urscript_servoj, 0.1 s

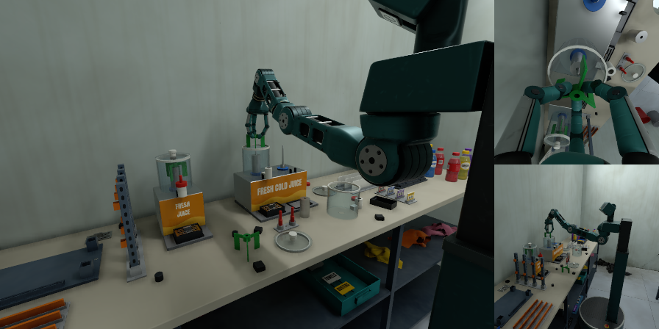R joints 5 94 40 -1 -96 -167, 695 -36 330, 0 13 -99, -96 26 4, 18, tips 0 -17 152, 15 9 152, -15 9 152. Torso joints 489. Base. Camera -185 466 452, 86 -45 -24, -47 -88 -4
servoj([0.0855, 1.6485, 0.6933, -0.0198, -1.6732, -2.9221])
rq_move(225)
set_thumb([0.000, -0.017, 0.152])
set_index([0.015, 0.009, 0.152])
set_middle([-0.015, 0.009, 0.152])
set_torso([0.489])
set_base([0.000, 0.000, 0.0000])

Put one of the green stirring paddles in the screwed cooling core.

servoj([0.0860, 1.5782, 0.7857, -0.0197, -1.6956, -2.9229])
rq_move(250)
set_thumb([0.000, -0.005, 0.146])
set_index([0.000, 0.000, 0.143])
set_middle([0.002, -0.001, 0.142])
set_base([0.000, 0.000, 0.0001])
